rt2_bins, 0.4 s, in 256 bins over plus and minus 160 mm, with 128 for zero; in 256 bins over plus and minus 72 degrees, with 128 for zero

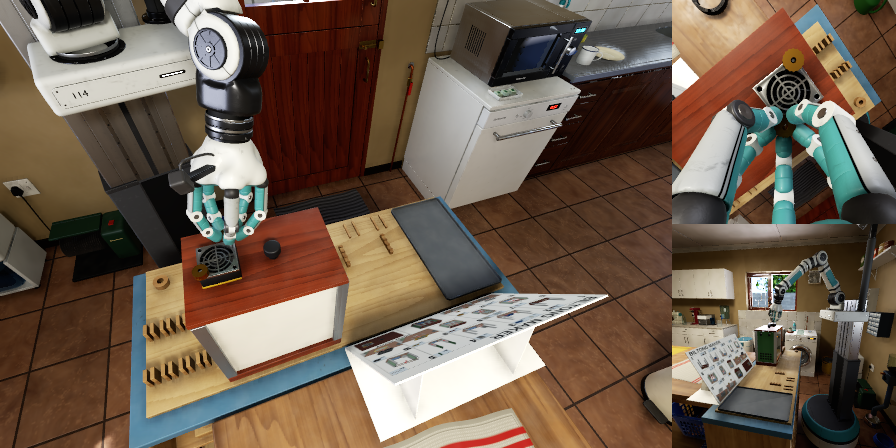R 618 66 362, 18 -30 -94, -93 25 -26, 18, tips 0 -16 146, 17 -5 147, 9 14 147, -10 14 147, -15 -5 146. Base. Camera 966 10 757, -51 39 -76, 57 82 4

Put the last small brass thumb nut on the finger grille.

0 128 128 120 128 128 128 250 128 128 128 128 128 128 128 128 128 128 128 128 128 128 128 128 128 128
